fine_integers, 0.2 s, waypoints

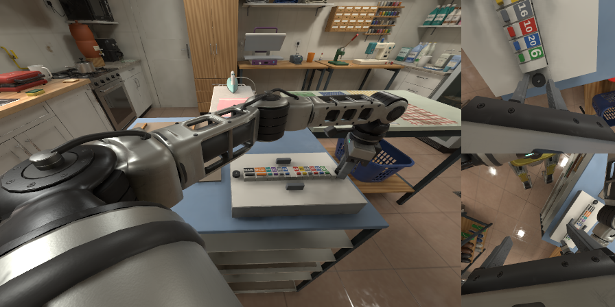R 279 -42 443, 0 0 -100, 0 100 0, 110. L 593 85 76, 0 0 -100, 94 35 0, 35. Base. Head 48 39. Camera 97 64 427, 52 58 -63, 74 -67 0
27906,-4169,44273,9,-31409,-17,11000,59348,8457,7553,-17966,-25755,-18,3476,0,0,0,8395,6815

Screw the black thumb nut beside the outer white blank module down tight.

27882,-4176,44289,10,-31410,-20,11000,59482,8606,7553,-10944,-29431,-12,3972,-12,6,4,8391,6797
